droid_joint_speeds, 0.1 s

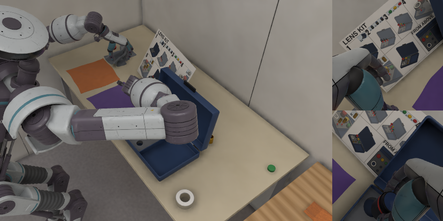R joints -42 130 54 134 44 -63 93, 600 -130 109, -1 0 -100, 99 11 -1, 46, tips 21 23 153, 30 89 154, 6 89 154. L joints 74 57 -38 122 60 -79 25, 672 231 183, 0 1 -100, -91 42 0, 61, tips 22 -18 153, 30 -99 155, 6 -98 154. Torso joints 419. Base. Camera -86 -1047 1263, 46 53 -72, 77 -64 2

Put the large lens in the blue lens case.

[-0.13, 0.19, 0.06, -0.11, -0.02, -0.26, 0.42, 0.74, 0.000, 0.000, 0.000, 0.000, 0.000, 0.000, 0.000, 0.000, 0.000, 0.00, 0.00, 0.00, 0.01, 0.00, -0.01, 0.01, 0.49, 0.000, 0.000, 0.000, 0.000, 0.000, 0.000, 0.000, 0.000, 0.000, 0.000, 0.000, 0.000, 0.00]
